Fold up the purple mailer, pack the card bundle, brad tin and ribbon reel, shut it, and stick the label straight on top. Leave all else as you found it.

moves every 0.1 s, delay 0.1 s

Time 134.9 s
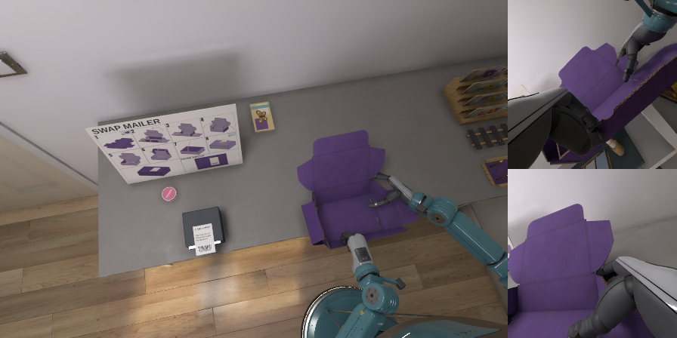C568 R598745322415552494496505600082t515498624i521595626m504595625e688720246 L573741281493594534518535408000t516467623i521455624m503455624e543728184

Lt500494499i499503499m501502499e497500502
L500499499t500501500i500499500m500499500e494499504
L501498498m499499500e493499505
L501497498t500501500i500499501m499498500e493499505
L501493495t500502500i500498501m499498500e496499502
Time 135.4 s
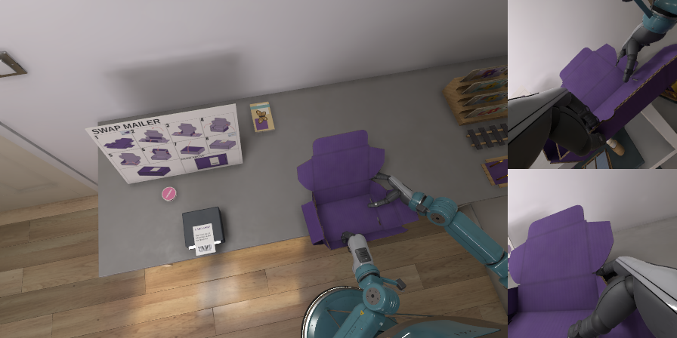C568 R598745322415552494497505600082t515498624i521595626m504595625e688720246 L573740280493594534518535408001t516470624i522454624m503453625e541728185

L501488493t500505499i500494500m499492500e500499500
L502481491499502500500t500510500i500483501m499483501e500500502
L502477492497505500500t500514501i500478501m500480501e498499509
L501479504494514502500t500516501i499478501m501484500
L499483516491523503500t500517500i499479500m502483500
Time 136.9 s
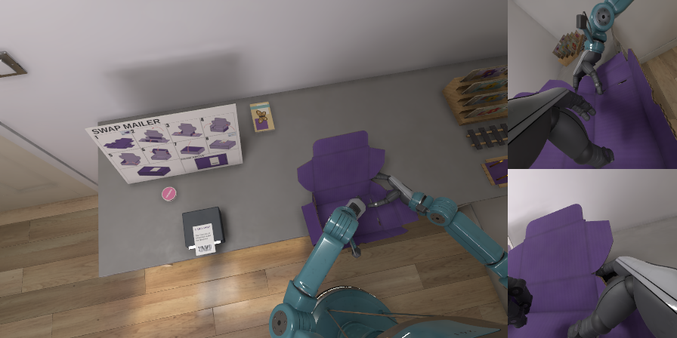C568 R598745323415552494497505600082t515498624i521595626m504595625e688720246 L572735301494599508425501434064t515493624i521414626m504414625e521709224

L501527499
L501526499500500500500
L500522500
L500516500
L499514498i500498500
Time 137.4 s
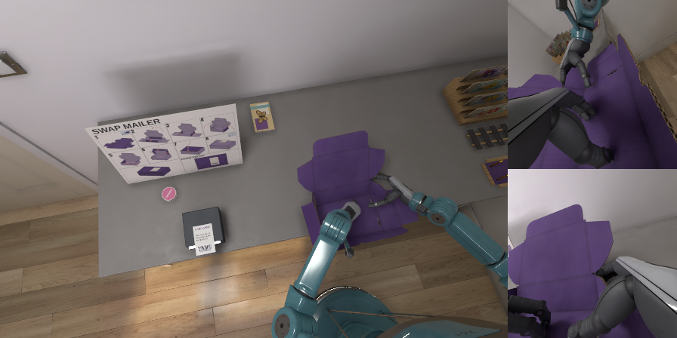C568 R598744322415552494497505600082t515498624i521595626m504595625e688720246 L572748302494599509423502436063t515493624i521416626m504414625e523712222

hold
L498514498i500497500
Li500496500
hold
R499501498501500500500 Li500495500
R498502495502500500500 Lt501498501
R498502491504499501500
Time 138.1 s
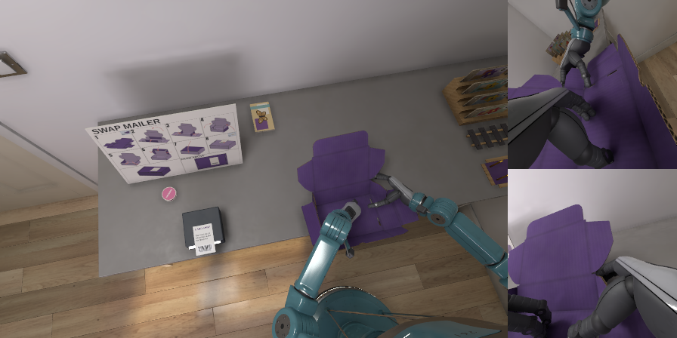C568 R598744322415552495497504600082t515498624i521595626m504595625e688721246 L572748302494599509423501436064t514494624i521416625m504414625e523712222

R498502489507499501500 Li501494500
R500501487510500502500
R501500487511500503500i500499500 Li501493500
R501501488512500503500 Lt502498500
R501502492512500503500i500498500 Li501493500
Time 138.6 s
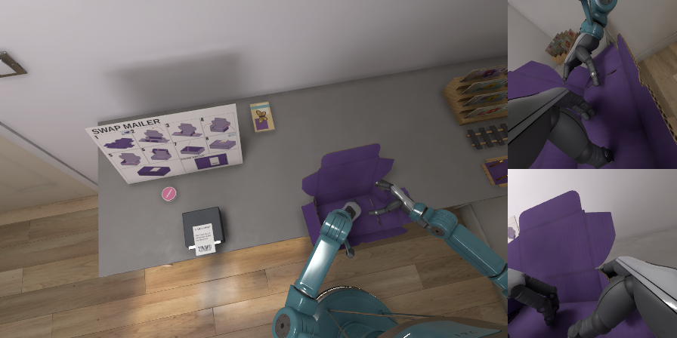C568 R598745316414550502496490599083t515498624i521597625m504595625e690723238 L572748302493599509423501436063t515493625i521415625m504414625e523712222

R500505497511499503500
R500509501511499503500i501498500 Li501492500
R499511503510500503500i501497501
R499512502509500502500 L498512499
R499511502506500501500t493500500 L498503499i501492500
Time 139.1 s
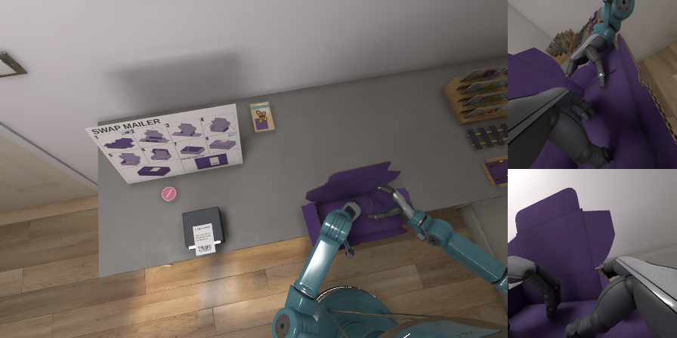C568 R598746314411543511497469595083t521498624i521596625m504595625e692722237 L572748302494599509423501436063t515493624i521415625m504414625e523712222

L499493499
Rt489499500 L500484500
R499507499501500498500t487498500 L498476500t499501500i500503500
Rt486498500 L496465498500499499500i499506500
Rt484497499 L493455495500497498500
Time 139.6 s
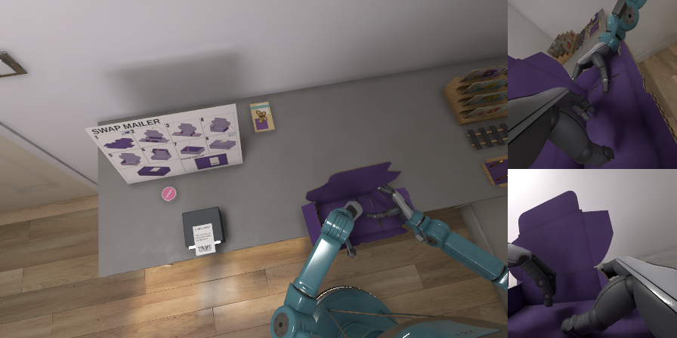C568 R598747315410541513497465594080t527500624i522595626m504595625e693721239 L572743301493599508423500436066t516491625i522407625m504414625e522710223

Rt482497499 L486453488500492495500
Rt481496499i499499500 L479458481500486491500i500501500
Rt479496499 L472467473501481486500
Rt478496498 L466477468502478483500e480513452
Rt476496497 L461491465504477480500e483517434
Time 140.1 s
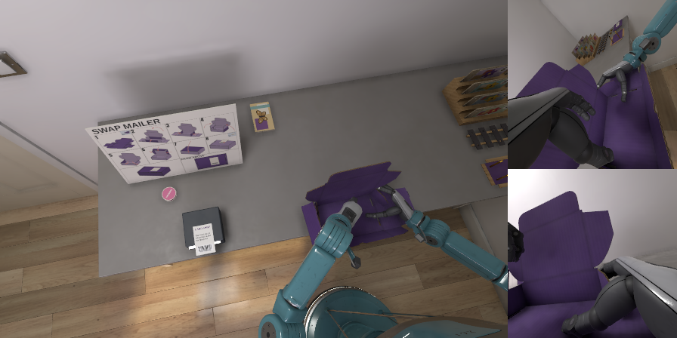C568 R598747315409541512497465594080t525500625i520595625m504595625e693721239 L563719293505599510438510423064t515492625i521413625m504414625e513709217

R499508500t475496497 L458504464506478479500e488515418
Rt473496496i501500500 L457516466508479480500e499511409
Rt472496496 L460524470509479482500e513508412
Rt471497496 L471528478507476487500e531511431
Rt470497495i501499500 L483529486503474492500e548516453
